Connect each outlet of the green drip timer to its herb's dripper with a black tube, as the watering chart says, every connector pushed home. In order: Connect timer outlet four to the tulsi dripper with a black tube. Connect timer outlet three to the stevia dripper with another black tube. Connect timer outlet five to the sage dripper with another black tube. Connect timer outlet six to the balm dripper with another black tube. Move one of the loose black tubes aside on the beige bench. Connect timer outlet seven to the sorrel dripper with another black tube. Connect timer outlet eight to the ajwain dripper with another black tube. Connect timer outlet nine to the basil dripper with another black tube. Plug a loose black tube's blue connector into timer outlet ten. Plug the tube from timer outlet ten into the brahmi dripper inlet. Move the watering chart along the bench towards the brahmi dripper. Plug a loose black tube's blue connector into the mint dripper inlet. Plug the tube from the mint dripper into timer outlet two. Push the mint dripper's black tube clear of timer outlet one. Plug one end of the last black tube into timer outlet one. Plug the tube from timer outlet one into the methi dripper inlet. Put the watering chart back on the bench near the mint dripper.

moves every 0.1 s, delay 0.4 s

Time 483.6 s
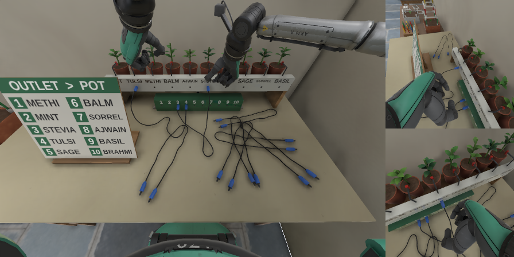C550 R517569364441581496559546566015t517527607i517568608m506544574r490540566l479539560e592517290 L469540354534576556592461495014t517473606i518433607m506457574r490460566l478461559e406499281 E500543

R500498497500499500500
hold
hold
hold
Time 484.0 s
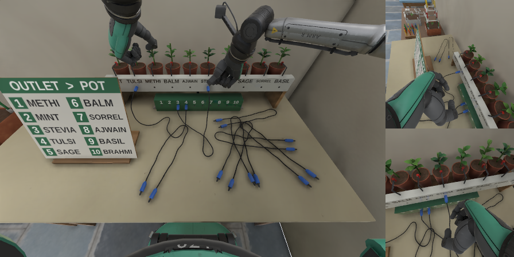C550 R516568359443581487545545577015t517527607i517568608m506544574r490540566l479539560e596517288 L464536353533575558593462496014t517473606i518433607m506457574r490460566l478461559e403498278 E500543

R500499500
L501500499
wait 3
B500496500
B500486500
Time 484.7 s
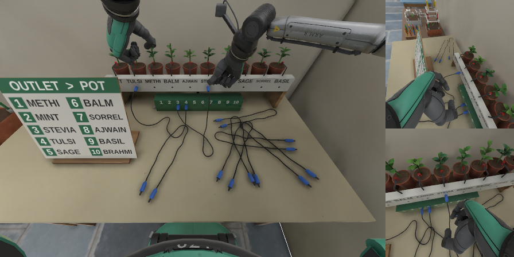C550 R516568358443581486545545577015t517527607i517568608m506544574r490540566l479539560e597517287 L464535353533575558593463496014t517473606i518433607m506457574r490460566l478461559e403497278 E500543

B501471500
B501459501
B501453501
B501453500
B502458500
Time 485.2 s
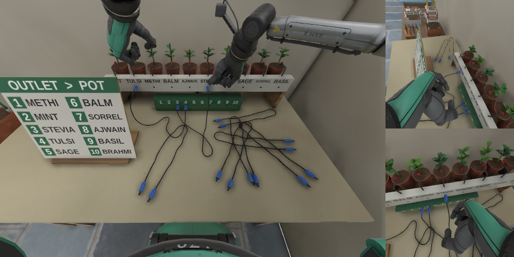C550 R517567358443581486545545577015t517527607i517568608m506544574r490540566l479539560e598517287 L464536352533575558593462496014t517473606i518433607m506457574r490460566l478461559e404497278 E500543

B501470501
B500485501
hold
hold
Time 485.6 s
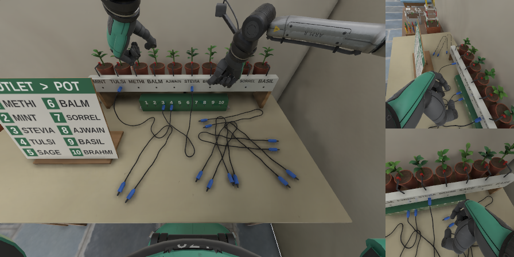C550 R516568358442581486545545577015t517527607i517568608m506544574r490540566l479539560e595517287 L464535352532575558593463496014t517473606i518433607m506457574r490460566l478461559e402497278 E500543

hold
hold
hold
hold
